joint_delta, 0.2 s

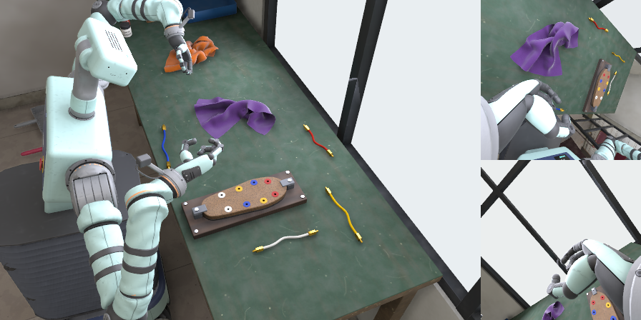R joints 16 69 68 134 -97 68 -100, 395 -294 369, 33 95 -1, 94 -32 7, 15, tips 14 20 91, 14 58 91, 5 37 62. L joints 64 99 -20 121 -57 78 -90, 431 163 229, -23 -97 -8, -31 0 95, 14, tips 14 -20 91, 14 -59 91, 5 -37 63. Torso joints 98. Base. Camera 275 -1005 1084, 19 65 -74, 96 -28 0

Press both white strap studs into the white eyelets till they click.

R499498505501502503498501t500499500i500499500m500500500 L500502502503502498502501t500501500i500499500m500500500 B503497510
